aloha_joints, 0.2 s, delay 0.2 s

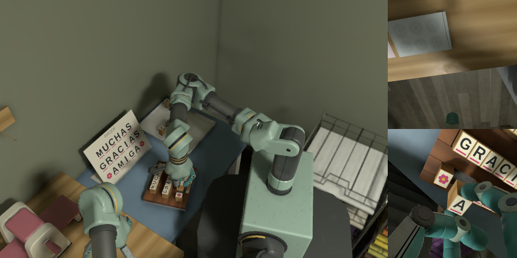R joints 95 32 -83 134 -118 115 -25, 336 -109 99, 0 0 -100, -1 -100 0, 28, tips 0 27 106, 18 9 147, -17 9 147. L joints 126 47 -99 111 -102 120 -67, 411 227 248, 0 0 -100, 0 -100 0, 142, tips 0 82 147, 71 -41 147, -71 -41 147. Torso joints 255. Base. Camera 119 580 1161, 16 -66 -73, -97 -23 0
[2.200, 0.812, -1.735, 1.936, -1.782, 2.095, -1.165, 1.00, 0.000, 0.082, 0.147, 0.071, -0.041, 0.147, -0.071, -0.041, 0.147, 1.663, 0.564, -1.452, 2.345, -2.066, 2.002, -0.434, 0.20, 0.000, 0.027, 0.106, 0.018, 0.009, 0.147, -0.017, 0.009, 0.147, 0.255, 0.000, 0.000, 0.000]

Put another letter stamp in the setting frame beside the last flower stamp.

[2.200, 0.812, -1.735, 1.936, -1.782, 2.095, -1.165, 1.00, 0.000, 0.082, 0.147, 0.071, -0.041, 0.147, -0.071, -0.041, 0.147, 1.634, 0.570, -1.467, 2.351, -2.094, 1.983, -0.419, 0.10, 0.000, 0.027, 0.105, 0.008, 0.008, 0.144, -0.007, 0.008, 0.144, 0.255, 0.000, 0.000, 0.000]
